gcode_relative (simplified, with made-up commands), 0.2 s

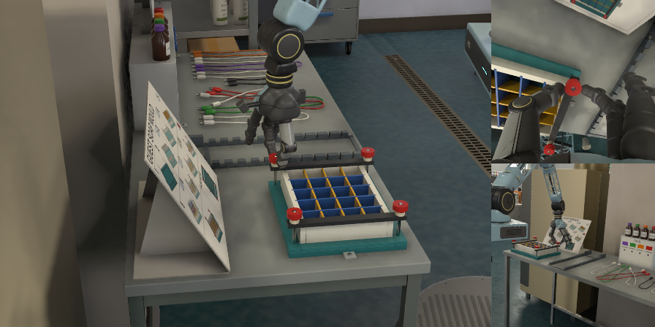R 650 262 985, 3 -4 -100, 46 -89 5, 28, tips 0 -27 176, 30 98 176, 0 25 178, -30 94 176. Base. Camera 571 1829 1736, 9 -89 -44, -100 -9 -2

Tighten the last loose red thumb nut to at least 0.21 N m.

G91 G1 X-0.2 Y-0.2 Z4.2 A0.0 B0.0 C0.4 S28.4
M100 (thumb) 0.0 -2.7 0.0
M100 (index) 0.0 1.6 -1.0
M100 (middle) 0.0 2.7 -0.7
M100 (ring) 0.0 2.0 -1.0
